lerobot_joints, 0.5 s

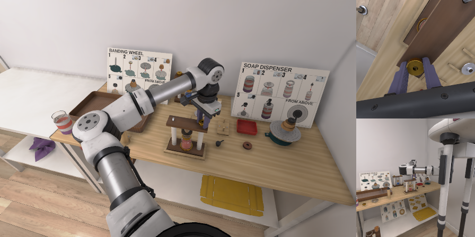R joints -56 89 80 105 88 101 173, 726 31 191, -1 0 -100, 67 74 0, 27. Torso joints 668. Base. Head 13 44. Camera 250 19 663, 70 17 -69, 23 -97 0
{"j1.pos": -55.7, "j2.pos": 89.0, "j3.pos": 79.5, "j4.pos": 105.3, "j5.pos": 88.0, "j6.pos": 100.7, "j7.pos": 172.7, "grip.pos": 25, "t1.pos": 667.7, "forward.pos": 0.0, "left.pos": 0.0, "turn_left.pos": 0.0, "pan.pos": 13.3, "tilt.pos": 44.0}

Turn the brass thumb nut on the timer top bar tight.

{"j1.pos": -56.2, "j2.pos": 92.3, "j3.pos": 82.0, "j4.pos": 105.2, "j5.pos": 85.2, "j6.pos": 97.3, "j7.pos": 150.4, "grip.pos": 34, "t1.pos": 667.5, "forward.pos": -0.1, "left.pos": 0.0, "turn_left.pos": 0.0, "pan.pos": 13.3, "tilt.pos": 44.0}
